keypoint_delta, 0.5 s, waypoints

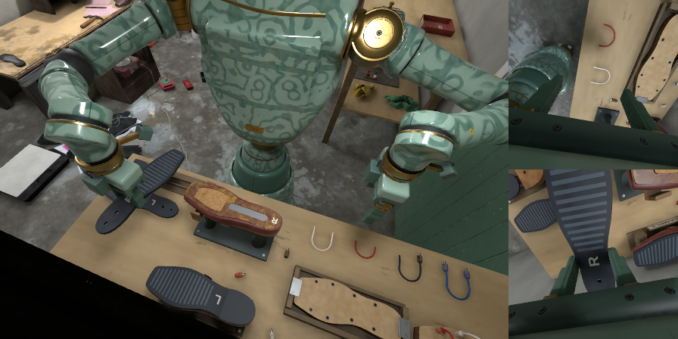R -251 478 266, -2 100 -2, 89 1 -45, 45. L 280 492 275, 0 100 0, -34 0 -94, 88. Base. Camera 1498, 3 81 58, 100 -3 0

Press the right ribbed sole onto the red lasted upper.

R603488512499499463501501545 L500500500 B500500500
